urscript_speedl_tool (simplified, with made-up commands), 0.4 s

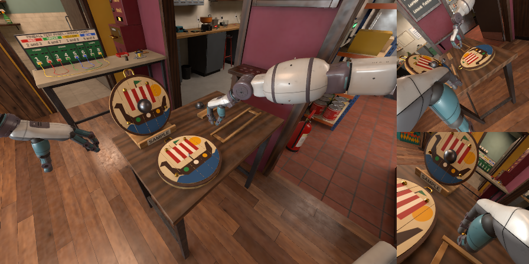R 89 484 648, 0 100 2, -76 -1 65, 4, tips 22 44 153, 30 68 154, 5 69 155. L -439 413 345, 0 100 0, -77 0 -64, 119, tips 21 14 152, 30 -130 154, 6 -130 154. Base. Head -23 41. Camera 1384, 0 65 76, 100 0 0

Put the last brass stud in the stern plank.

right: speedl(in_tool([0.198, -0.116, 0.001, 0.00, -0.02, -0.52]), a=5)
right: rq_move(255)
right: set_thumb([0.000, 0.000, 0.000])
right: set_index([0.000, 0.000, 0.000])
right: set_middle([0.001, -0.003, -0.002])
left: speedl(in_tool([0.000, 0.000, 0.000, 0.00, 0.00, 0.00]), a=5)
left: rq_move(0)
left: set_thumb([0.000, 0.000, 0.000])
left: set_index([0.000, 0.000, 0.000])
left: set_middle([0.000, 0.000, 0.000])
set_base([0.000, 0.000, 0.000])
set_head([0.00, 0.00])
